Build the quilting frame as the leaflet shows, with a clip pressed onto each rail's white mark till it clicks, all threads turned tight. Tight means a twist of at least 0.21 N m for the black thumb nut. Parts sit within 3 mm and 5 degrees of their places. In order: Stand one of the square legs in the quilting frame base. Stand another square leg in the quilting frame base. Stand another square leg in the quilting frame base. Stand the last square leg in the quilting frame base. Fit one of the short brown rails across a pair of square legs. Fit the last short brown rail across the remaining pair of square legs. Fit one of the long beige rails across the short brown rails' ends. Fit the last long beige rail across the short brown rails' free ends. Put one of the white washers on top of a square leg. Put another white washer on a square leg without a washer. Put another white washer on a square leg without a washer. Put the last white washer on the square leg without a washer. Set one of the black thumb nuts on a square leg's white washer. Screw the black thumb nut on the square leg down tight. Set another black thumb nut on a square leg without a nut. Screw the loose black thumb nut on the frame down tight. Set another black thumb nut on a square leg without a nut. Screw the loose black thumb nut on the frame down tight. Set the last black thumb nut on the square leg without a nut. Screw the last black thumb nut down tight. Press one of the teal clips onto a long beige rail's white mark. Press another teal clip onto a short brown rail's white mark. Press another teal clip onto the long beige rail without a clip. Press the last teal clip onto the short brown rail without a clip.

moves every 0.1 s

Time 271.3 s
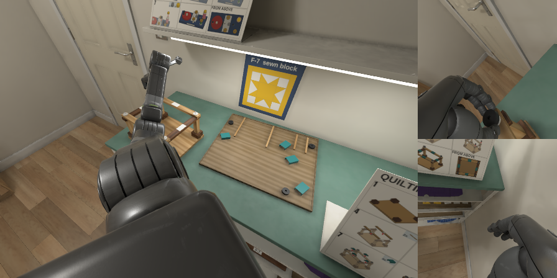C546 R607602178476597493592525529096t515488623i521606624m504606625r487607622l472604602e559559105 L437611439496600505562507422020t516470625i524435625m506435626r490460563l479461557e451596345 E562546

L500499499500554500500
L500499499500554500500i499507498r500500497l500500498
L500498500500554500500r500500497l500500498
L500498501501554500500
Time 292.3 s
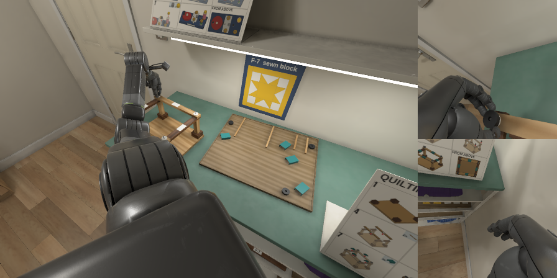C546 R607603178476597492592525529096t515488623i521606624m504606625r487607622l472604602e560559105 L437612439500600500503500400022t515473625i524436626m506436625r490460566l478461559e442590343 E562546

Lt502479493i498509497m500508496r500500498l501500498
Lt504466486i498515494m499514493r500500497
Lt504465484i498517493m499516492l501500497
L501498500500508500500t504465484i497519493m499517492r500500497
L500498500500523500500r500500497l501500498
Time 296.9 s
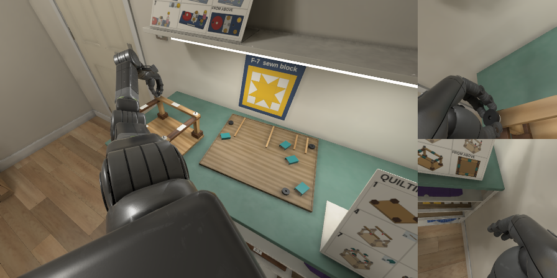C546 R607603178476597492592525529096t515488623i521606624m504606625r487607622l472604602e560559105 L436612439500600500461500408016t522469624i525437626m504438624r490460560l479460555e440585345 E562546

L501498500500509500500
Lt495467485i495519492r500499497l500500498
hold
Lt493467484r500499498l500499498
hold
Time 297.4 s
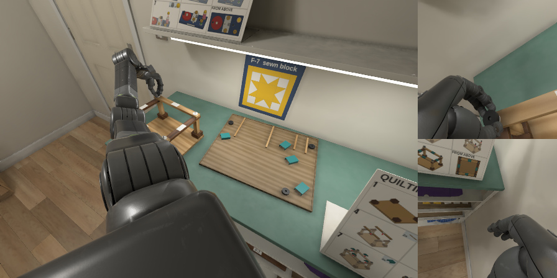C546 R607603178476597492592526529096t515488623i521606624m504606625r487607622l472604602e559559105 L436612439501600500458500409017t522469624i523437625m505437625r490459557l478459552e440582346 E562546

hold
L501498500500506500500t492467484r500498499l500499499
L501498500500512501500
L501498500500515501500
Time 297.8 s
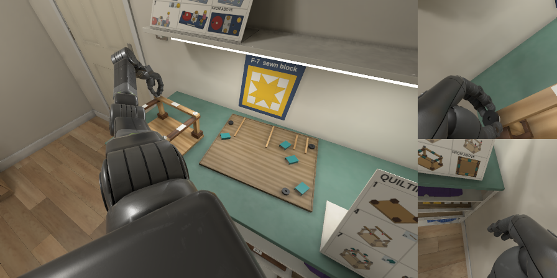C546 R607603178476597492592525529096t515488623i521606624m504606625r487607622l472604602e559559105 L436612439500600500449500414017t522469624i523437625m505437625r490457556l478458551e440580347 E562546

L501498500500515500500t490467484
L501498500500510500500
hold
hold
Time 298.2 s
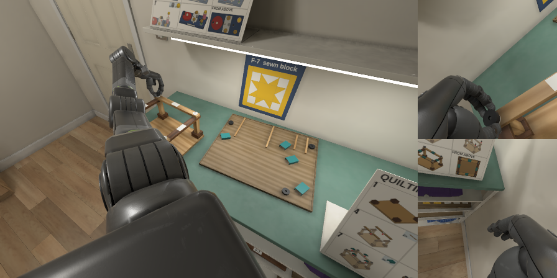C546 R607603178476597492592525529096t515488623i521606624m504606625r487607622l472604602e559559105 L436612439500600500440500420018t519470624i523436625m505438625r490457556l478458551e441575350 E562546

L502498500500504500500
L502498500500508500500t492466484
L502498500500510500500
L501498499500509500500
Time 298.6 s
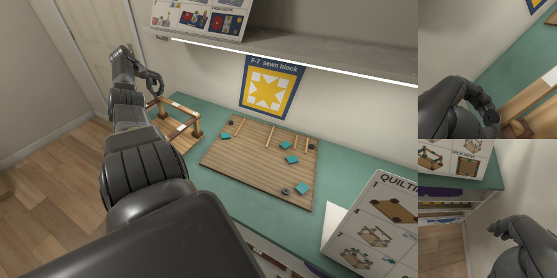C546 R607603178476597492592525529096t515488623i521606624m504606625r487607622l472604602e560559105 L436612440500600500434500425018t518470624i523436625m505438625r490457556l478458551e442570352 E562546

L501498499500506500500t491466484
hold
hold
hold
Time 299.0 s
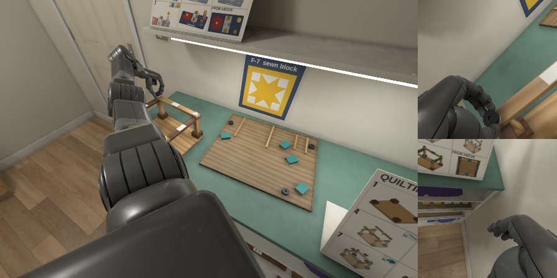C546 R607603178476597492592526529096t515488623i521606624m504606625r487607622l472604602e560559105 L436612439501600500431500428018t517470624i523436625m505437625r490457556l478458551e443567353 E562546

L502499500500492501500t495482494i499511497m500507497
L502499499500483501500t501500500i500501500m500501500
L502498498501477500500t501501500i500499500m500499500
L502499498501475500500t501501500i499498500m500498500
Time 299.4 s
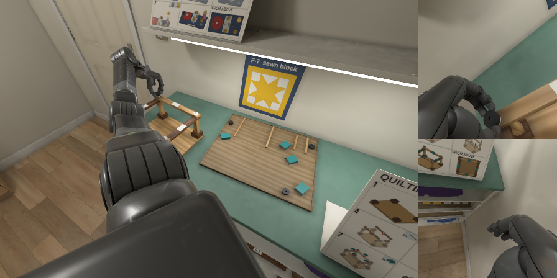C546 R607603178476597492592525529096t515488623i521606624m504606625r487607622l472604602e560559105 L436611439500600500450500413023t516473624i523434626m505436625r490457556l478458551e440578348 E562546

L502499499500471500500t501500500i499498500m500498500
L502499499500466500500t501501500i500497500m500498500
L503499499500463500500t500504500i500495500m500495500r500502504l500501503e498519489
L503499499500464500500t499504500i501497500m501496500r500501504
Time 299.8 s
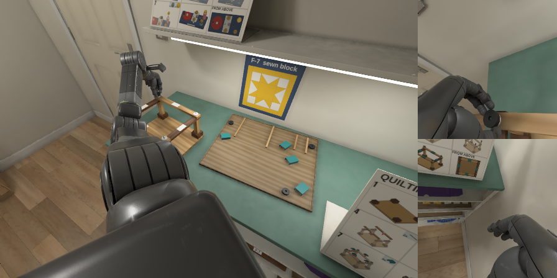C546 R607603178476597492592526529096t515488623i521606624m504606625r487607622l472604602e560559105 L437611439500600501495500400029t517475624i523430626m505432625r490458558l478459552e440588343 E562546

L502499500500476500500m501497500r500502507l501502506
Lt499501500l500501504
Lt499500500m500499500r500500504l500500503
Lr500500502l500500502
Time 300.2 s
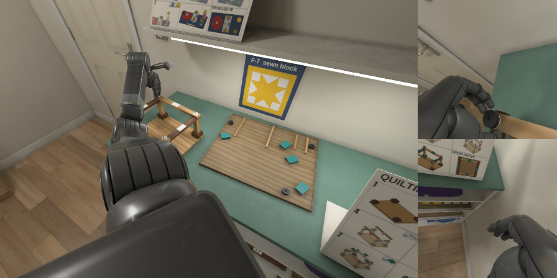C546 R607602178476597492592525529096t515488623i521606624m504606625r487607622l472604602e560559105 L437612439500600500510500400032t515477624i524430626m506430625r490459564l478460557e440590342 E562546

Lr500500502
Lt500495500i500507499m500505500r500501502l501501502
Ll501501502
Lt500495500i500506500
Lt500496500i500499500m500505500
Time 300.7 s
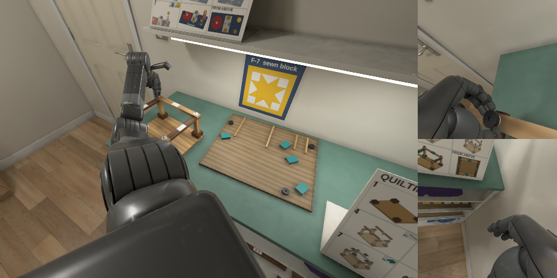C546 R607602178476597492592525529096t515488623i521606624m504606625r487607622l472604602e560559105 L437611439500600500510500400023t515473625i524434626m506435626r490460566l479461560e440590342 E562546

Lt500501500i500499500m500505500
Lt500499500i500502500m500501500
Lt501486496i499509498m500505497r500500499l500500499
Lt502473491i498514496m499510495r500500497l500500497
L501499499500507500500t503472490i498514496m499512495l501500497
L500498499500521500500r500500497
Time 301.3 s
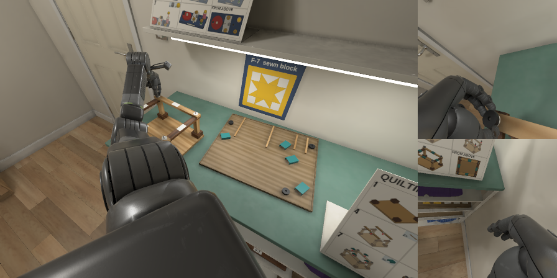C546 R607602178476597492592526529096t515488623i521606624m504606625r487607622l472604602e559559105 L437612439500600500507500400019t515471624i524436625m505436625r490460563l479461557e440590342 E562546

L500498500500530500500i498514496m500512495r500500497l501499497
L500498500500529500500t501475491i498515495
L500498500500520500500r500500497
L501498500500510500500t497471489i497517494m500511495r500500497l500500498
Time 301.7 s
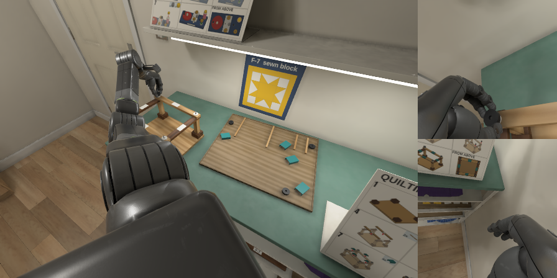C546 R607602178476597492592525529096t515488623i521606624m504606625r487607622l472604602e560559105 L436611439500600500471500404018t521470624i524436626m505439624r491460560l479460554e439585344 E562546

Lt496468486i497519492m500512494l500500498
Lt495465484i497521492m500513494r499499498l500500498
Lr499499498l500499498
hold
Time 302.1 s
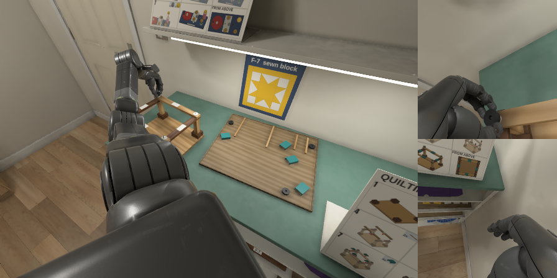C546 R607602178476597492592525529096t515488623i521606624m504606625r487607622l472604602e560559105 L436611439501600500469500405017t521470624i526436626m505439624r490459558l479460552e439585344 E562546

L502498500500506500500t494466484i495520492r500499499l500499499
L502498500500511500500
L502498500500515500500
L501498500501515500500t492466484i497521492r500498499l500499500
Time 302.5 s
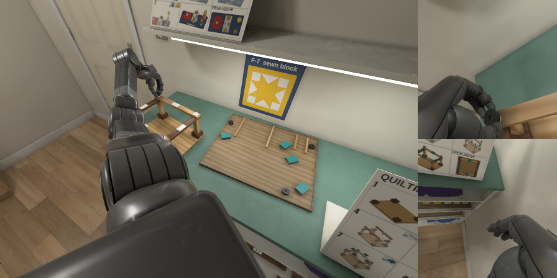C546 R607602178476597492592525529096t515488623i521606624m504606625r487607622l472604602e560559105 L436612439501600500460500408017t522469624i523435626m505439624r490459557l479459551e439582346 E562546

L501498499501510500500
L502498499500505501500
Lt490466484m501512494
hold
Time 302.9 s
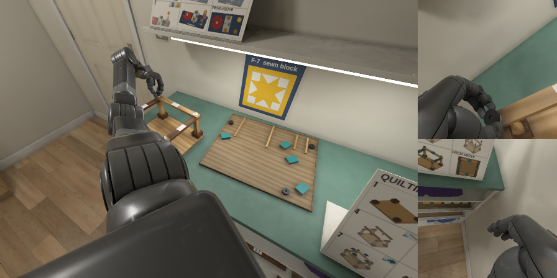C546 R607602178476597492592525529096t515488623i521606624m504606625r487607622l472604602e560559105 L436611439500600500450500413017t522469624i524435626m505440624r490457556l478458551e440579347 E562546

Lt488466484
L501498499500502500500
L501498499500505500500
L501498500500508500500
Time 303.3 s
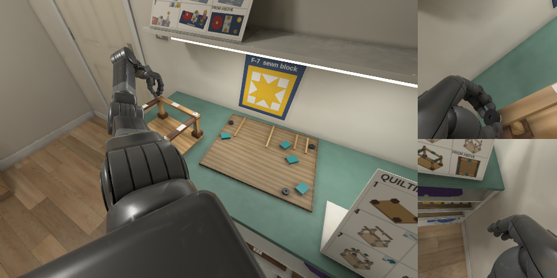C546 R607602178476597492592526529096t515488623i521606624m504606625r487607622l472604602e560559105 L436611439500600500448500414017t521469624i524435626m505439624r490457556l478458551e440579347 E562546

L502498500500510500500t488466484
L502498500500509500500
hold
hold
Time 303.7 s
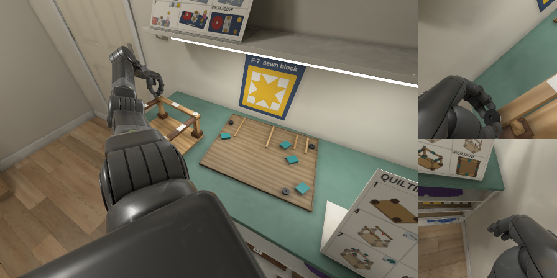C546 R607602178476597492592525529096t515488623i521606624m504606625r487607622l472604602e560559105 L436611439501600500440500420017t521469624i524435626m505439624r490457556l478458551e440575349 E562546

L501498499
hold
L501498499500500500500t493471488i498517494m500510496
L502498499500493500500t495489497i499507499m500504499
L502498499500484500500t500501500i500499500m500499500
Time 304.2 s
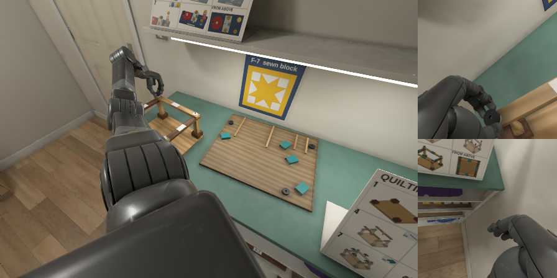C546 R607602178476597492592525529096t515488623i521606624m504606625r487607622l472604602e560559105 L436611439501600500446500416018t521470624i524435626m505438625r490457556l478458551e440576348 E562546

L502498499500478501500t500501500
L503499499500474501500t500501499i500498499m500498499
L503499499500467500500t500501500i500498500
L503499499500460500500t499504500i499495500m500495500r500500501l500500501
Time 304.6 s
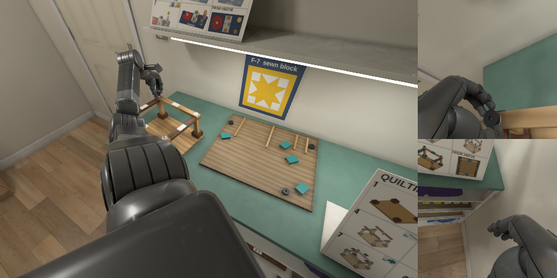C546 R607602178476597492592525529096t515488623i521606624m504606625r487607622l472604602e560559105 L436611439500600500485500401024t520473624i524433626m505435624r490457556l478458551e439586344 E562546

L503499499500469500500t497506500m501493500r500502504l501502503
Lt496504500i500498500m502493501r500501503l500501503
L501499500500497500500t496501500m501497501r500502506l500502505
Lm501500501l500501503
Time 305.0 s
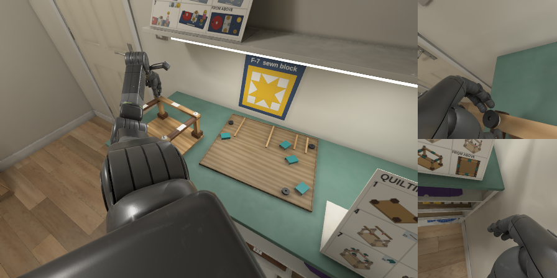C546 R607602178476597492592526529096t515488623i521606624m504606625r487607622l472604602e559559105 L437611439500600500505500400033t516477624i524430626m506428625r490459561l478460556e440590342 E562546

Lr500500504
Lt499495500i500506500m500505500r500500504l501501503
Lm500506500
Lt499495500i500507500m500506500
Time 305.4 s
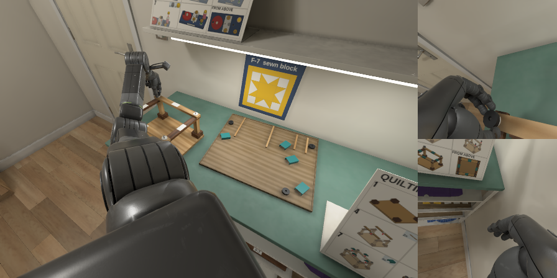C546 R607602178476597492592525529096t515488623i521606624m504606625r487607622l472604602e560559105 L437611439500600500505500400024t515473624i524434626m506434626r490459566l479461559e440590342 E562546

Lt500496500i500507500m500506500
Lt500496499i499504499m500503499
Lt502481494i498510496m499509496r500500498l500499499
Lt503468487i497516493m499515492r500500497l501500497
Lt504464483i497519492m499517491
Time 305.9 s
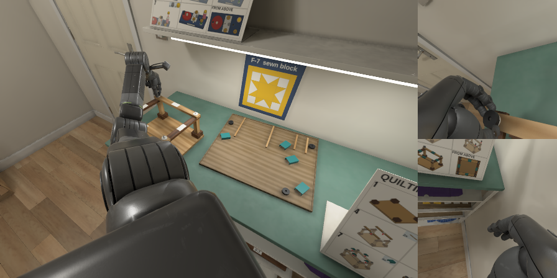C546 R607602178476597492592525529096t515488623i521606624m504606625r487607622l472604602e560559105 L437611439500600500505500400019t516471624i524437625m506436625r490459564l479461557e440590342 E562546

L501498499500507500500t504464484i497520493m500517492r500500497l501500497
L500498500500522500500r500500497
L500498500500531500500l500500498
L500498500500529500500t500465484i495520492r500500497l500500498
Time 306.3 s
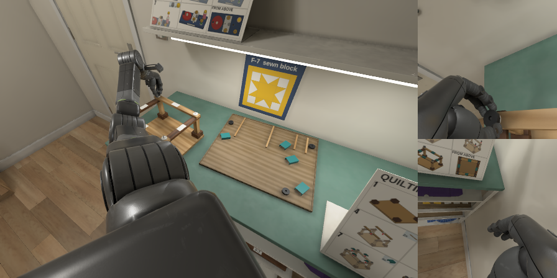C546 R607602178476597492592525529096t515488623i521606624m504606625r487607622l472604602e560559105 L436611439500600500476500403018t521470624i525437626m507437624r491460561l479461555e439587343 E562546

L500498500501519500500
L501498500501510500500t495466484i496520492r499500497l500499498
hold
hold
Lt493465484m499514494r500499498l500499499
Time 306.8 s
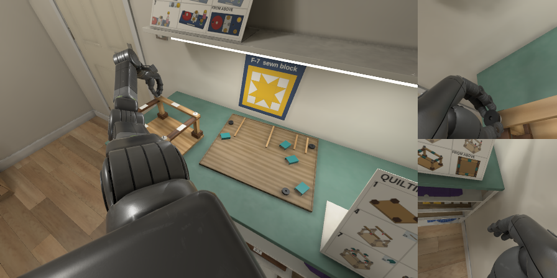C546 R607602178476597492592525529096t515488623i521606624m504606625r487607622l472604602e559559105 L436611439501600501464501407018t521470624i525437626m506438624r490460558l479460552e439584345 E562546

hold
L501498500500503500500t493465484l500499499
L501499500500506500500
L501499500500507500500t493466484r500498499l500499499
L501498500500507501500
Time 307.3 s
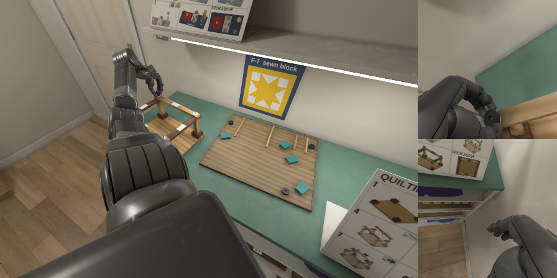C546 R607602178476597492592526529096t515488623i521606624m504606625r487607622l472604602e559559105 L436611439501600501458501409017t520470624i525437626m506438625r490458556l478459551e439582346 E562546

L501498500500505501500
hold
hold
L501499499500504500500t492465484
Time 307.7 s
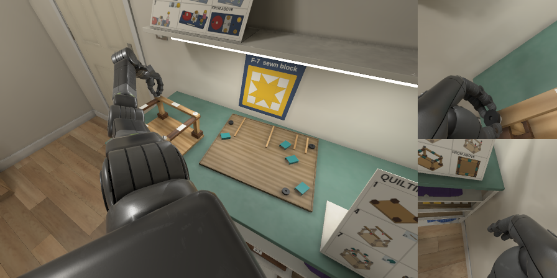C546 R607602178476597492592525529096t515488623i521606624m504606625r487607622l472604602e560559105 L436611439500600500455500411017t520470624i525436626m506439624r490457556l478458550e439581346 E562546

L501499499500507500500
L501498500500508500500t491466484
L501498500500508500500
hold
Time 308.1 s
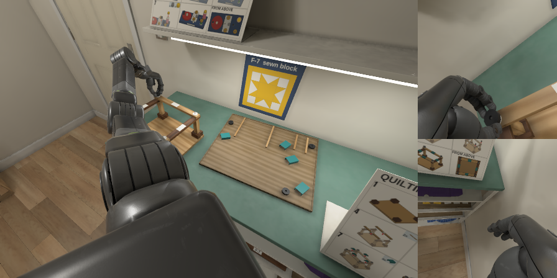C546 R607602178476597492592525529096t515488623i521606624m504606625r487607622l472604602e559559105 L436611439500600500448501414017t520470624i524436626m506439624r490457556l478458550e440578348 E562546

Lt490466484
hold
hold
L502498499500504500500t489465484m500512495
L502498499500507500500
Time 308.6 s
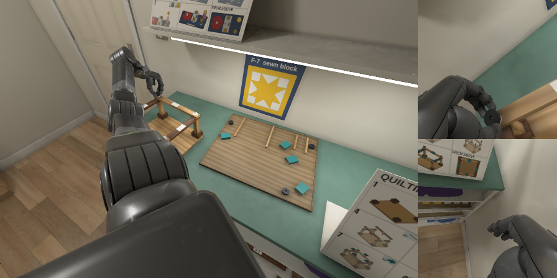C546 R607602178476597492592525529096t515488623i521606624m504606625r487607622l472604602e560559105 L436611439501600500444501417017t519470624i524436626m505439625r490457556l478458550e440577348 E562546

L501498499500509500500
L501498500500509501500
hold
hold
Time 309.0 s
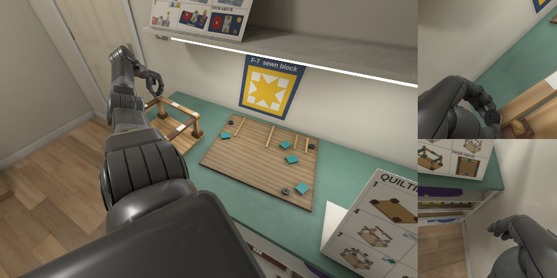C546 R607602178476597492592526529096t515488623i521606624m504606625r487607622l472604602e559559105 L436611440500600500438500422018t518470624i524436626m505439625r490457556l478458550e440573350 E562546

hold
L502499499500492500500t495482494i498511497m500506497
L502499499500482500500t499500500i500501500m500501500
L502499499500477500500t500501500i500499500m500499500
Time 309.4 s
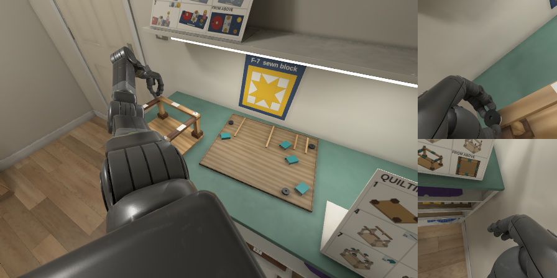C546 R607602178476597492592525529096t515488623i521606624m504606625r487607622l472604602e560559105 L436611439500600501451501413020t518472625i525435626m505438625r490457556l478458550e440578348 E562546

L502499499500478500500t500501500i500498500m500498500e494520488
L502499499500486500500t500501500i500498500m500498500
L502499499500494500500t501501500i500497500m500498500
Lt500505500i499494500m500494500r500501504l500501503
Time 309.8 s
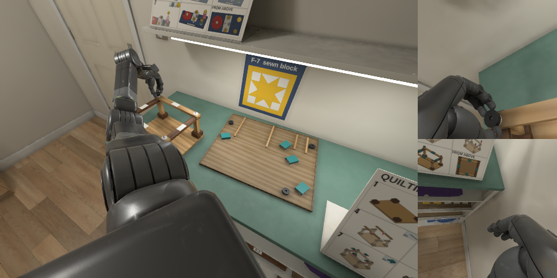C546 R607602178476597492592525529096t515488623i521606624m504606625r487607622l472604602e560559105 L436611439500600501467501406024t517474625i525433626m505435625r490457556l478458550e438584344 E562546

Lt499504500i499496500m501494500
Lt498503500i499498499r500502507l501502506
Ll501501503
Lt499501500i500499500m500498500r500500503
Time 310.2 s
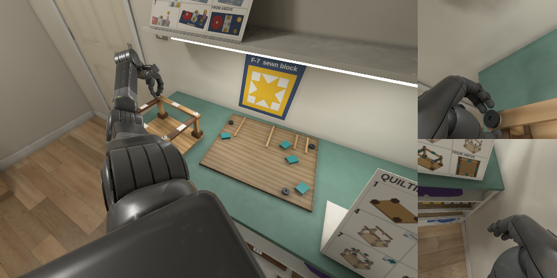C546 R607602178476597492592525529096t515488623i521606624m504606625r487607622l472604602e560559105 L436611439500600500467501406033t516477625i524429625m506429625r490459563l479460556e438584344 E562546

Lt499502500i500497500m500497500r500500502l500500502
Lt499502500r500500502
Li500499500
L501497500r500500502l500500502
L501489499r500501501
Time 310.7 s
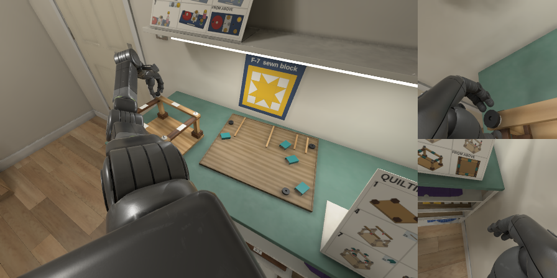C546 R607602178476597492592525529096t515488623i521606624m504606625r487607622l472604602e560559105 L436611439500600500467500406037t515479625i524427626m506427625r490459565l478460558e438584344 E562546

L503479499501500500500
L515471497506501498500
L528469494511501496500
L542475491514501495500
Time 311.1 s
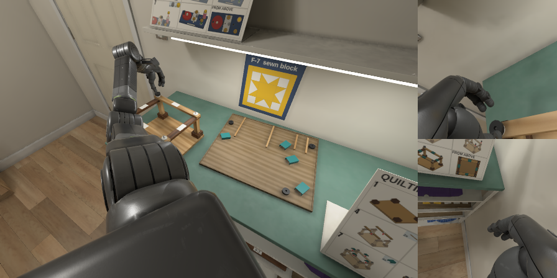C546 R607602178476597492592525529096t515488623i521606624m504606625r487607622l472604602e560559105 L441601438503600508466509406037t515479625i524427626m506427625r490460566l478460559e438586343 E562546

L552481490515501495500
L557489489515502495500
L559494489514503494500
L558499490512503494500
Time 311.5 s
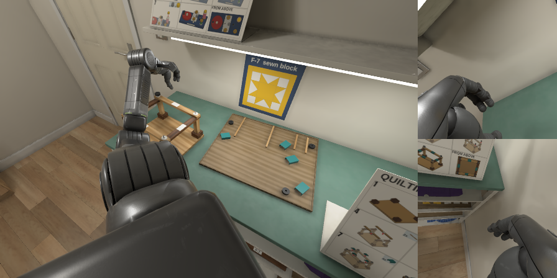C546 R607602178476597492592526529096t515488623i521606624m504606625r487607622l472604602e560559105 L463596435510595528466530411037t515479625i524427626m506427625r490460566l478460559e442599337 E562546

L558501490511502495500
L558504490509502496500
L557507491507503497500
L557511492504503498500
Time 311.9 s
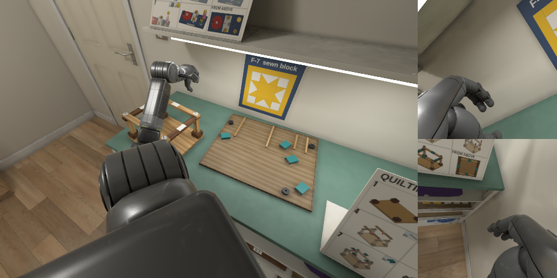C546 R607602178476597492592526529096t515488623i521606624m504606625r487607622l472604602e559559105 L486597431517590540465543417037t515479625i524427626m506427625r490460566l478460559e449608332 E562546

L557515492501503499500
L555518493498502501500
L554523493495502502500
L551528494493502503500
